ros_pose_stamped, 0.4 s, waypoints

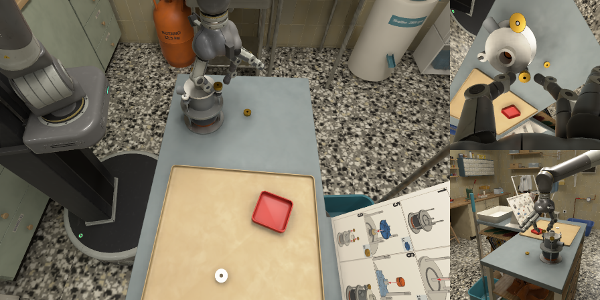R 524 -54 1037, 0 0 -100, 89 46 0, 36, tips 0 -31 176, 30 125 157, 0 29 178, -30 125 157. Camera 476 -603 1563, 6 53 -85, 99 -14 -2
pose: {position: {x: 0.5237, y: -0.0541, z: 1.0370}, orientation: {x: 0.520, y: 0.854, z: -0.002, w: 0.001}}
gripper: {position: 0.0360}
thumb: {thumb_x: 0.0000, thumb_y: -0.0306, thumb_z: 0.1758}
index: {index_x: 0.0303, index_y: 0.1246, index_z: 0.1572}
middle: {middle_x: 0.0000, middle_y: 0.0287, middle_z: 0.1783}
ring: {ring_x: -0.0303, ring_y: 0.1247, ring_z: 0.1569}

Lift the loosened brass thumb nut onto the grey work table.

pose: {position: {x: 0.5235, y: -0.0541, z: 1.0372}, orientation: {x: 0.519, y: 0.855, z: -0.002, w: 0.002}}
gripper: {position: 0.0264}
thumb: {thumb_x: 0.0000, thumb_y: -0.0256, thumb_z: 0.1758}
index: {index_x: 0.0303, index_y: 0.1246, index_z: 0.1573}
middle: {middle_x: 0.0000, middle_y: 0.0234, middle_z: 0.1783}
ring: {ring_x: -0.0303, ring_y: 0.1246, ring_z: 0.1569}
